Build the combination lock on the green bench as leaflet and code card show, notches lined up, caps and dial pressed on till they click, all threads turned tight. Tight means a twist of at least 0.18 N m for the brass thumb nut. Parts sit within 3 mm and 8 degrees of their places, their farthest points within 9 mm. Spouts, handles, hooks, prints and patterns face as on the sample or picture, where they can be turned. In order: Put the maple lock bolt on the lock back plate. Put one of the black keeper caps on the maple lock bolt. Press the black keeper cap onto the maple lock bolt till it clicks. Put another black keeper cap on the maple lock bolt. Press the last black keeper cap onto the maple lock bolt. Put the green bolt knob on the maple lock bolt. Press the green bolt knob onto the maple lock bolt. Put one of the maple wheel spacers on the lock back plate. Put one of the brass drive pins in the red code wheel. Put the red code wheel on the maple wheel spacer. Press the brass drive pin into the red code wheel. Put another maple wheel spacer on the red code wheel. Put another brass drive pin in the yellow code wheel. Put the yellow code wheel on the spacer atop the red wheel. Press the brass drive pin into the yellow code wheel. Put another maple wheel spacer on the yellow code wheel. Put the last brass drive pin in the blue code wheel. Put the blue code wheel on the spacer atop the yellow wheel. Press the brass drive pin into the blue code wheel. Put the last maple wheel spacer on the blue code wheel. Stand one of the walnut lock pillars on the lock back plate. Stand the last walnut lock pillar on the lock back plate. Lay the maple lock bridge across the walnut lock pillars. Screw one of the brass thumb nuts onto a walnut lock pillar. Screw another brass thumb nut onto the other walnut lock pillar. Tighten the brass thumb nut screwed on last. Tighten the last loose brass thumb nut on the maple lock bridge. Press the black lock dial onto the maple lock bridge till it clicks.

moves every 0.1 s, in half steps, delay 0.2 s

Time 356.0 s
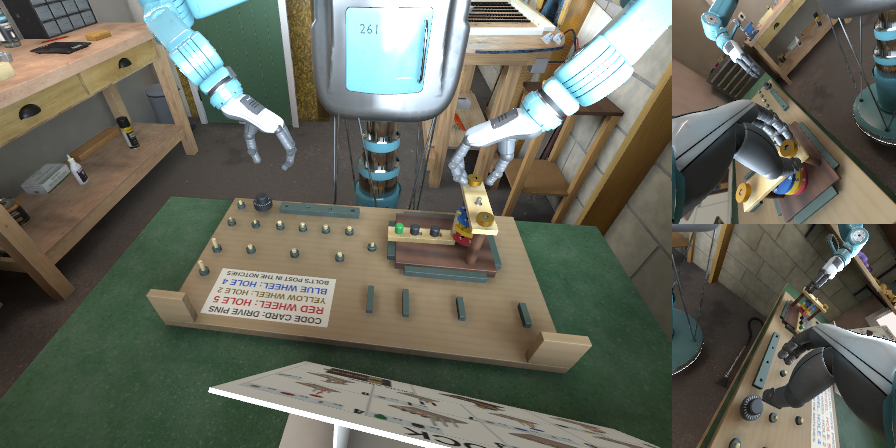C542 R464590405500600500595500469052t515513624i524580625m507580625e405530471 L563588381501600500599499487030t515476624i524431625m507431625e633517420

L498498500500442502500
L500500500500446502500
L500500502500448500500e503478505
L498500502500448500500e514514509
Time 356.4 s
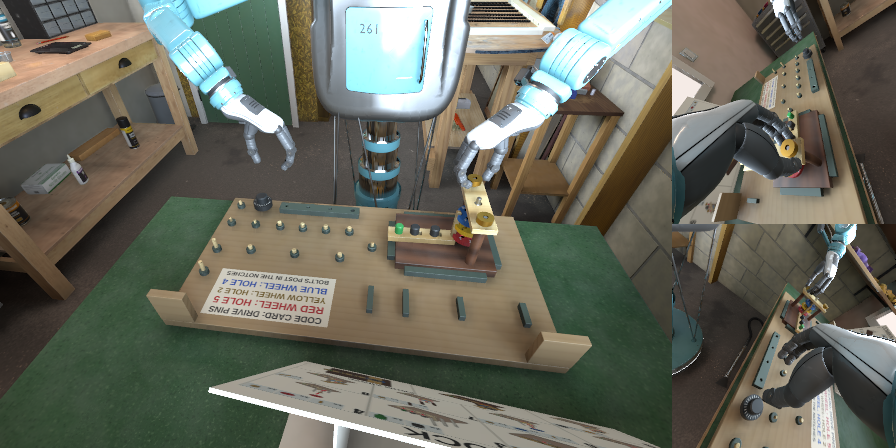C542 R464590405500600500595500469052t515513624i524580625m507580625e405530471 L563587381500600500593500536030t515476624i524431625m507431625e639509424

L498500500500446500500e518542511
L500502498500444500500e516552509
L502498498500436500500e503552504
L502500498500418500500
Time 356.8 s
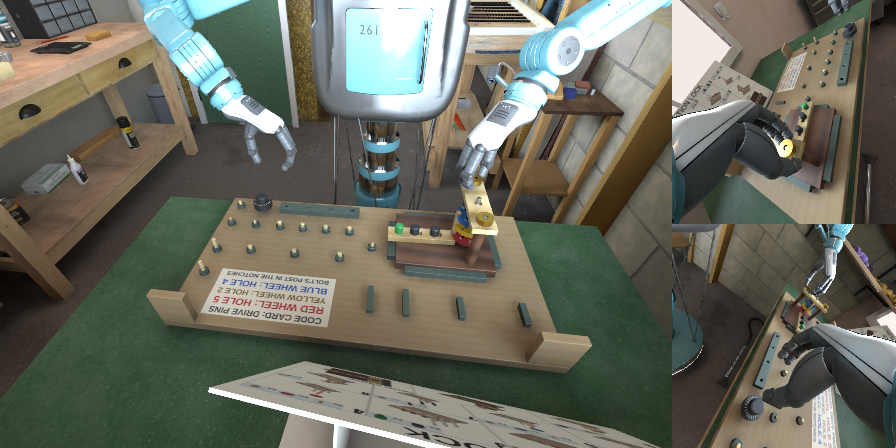C542 R464590405500600500595500469052t515513624i524580625m507580625e405531471 L562588382500600501573499568030t515476624i524431625m507431625e641510426

L500498498498402500500
L498500498498394500500e440524457
L498500498498392500500
L498500498500390498500e412514448
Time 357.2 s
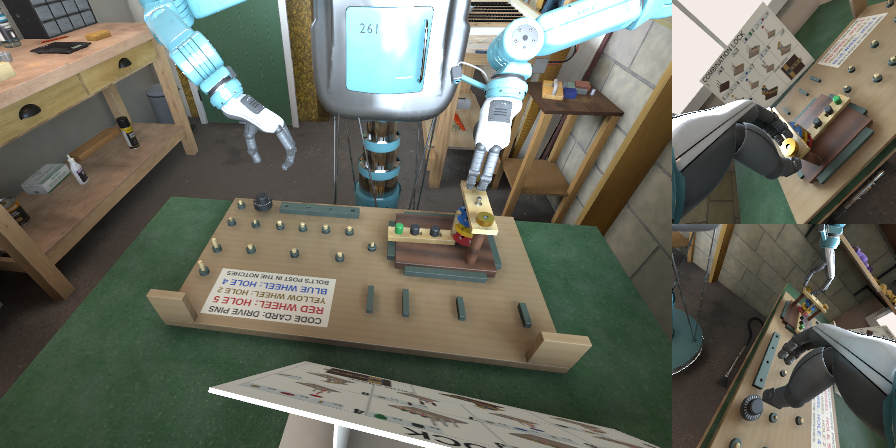C542 R464590405500600500595500469052t515513624i524580625m507580625e405530471 L563587382500600501519499598030t515476624i524431625m507431625e638519424

L498502500502390498500e407512453
L498500500502392498500e407508461
L498500502502396498500e412488469
L500500502500410498500e422470475
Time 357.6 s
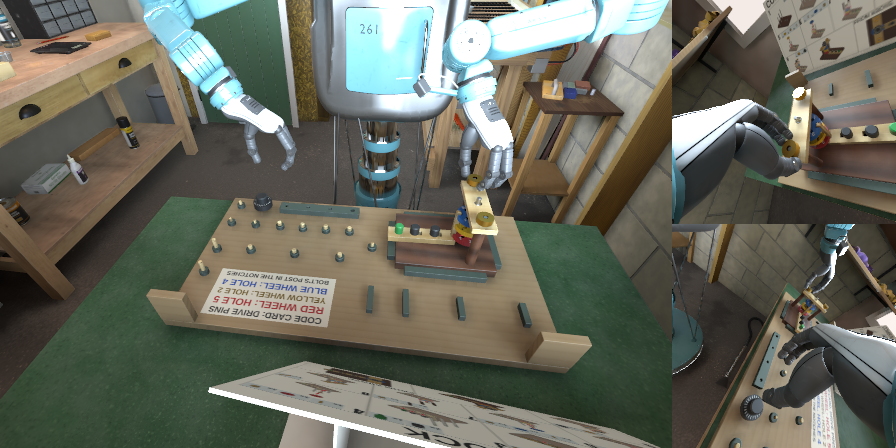C542 R464590405500600500595500469052t515513624i524580625m507580625e405530471 L562587381499600500443499582030t515476624i524431625m507431625e621523414

L500498500500430498500e442466483
L500500500500462500500
L500500498500488500500
L500500500
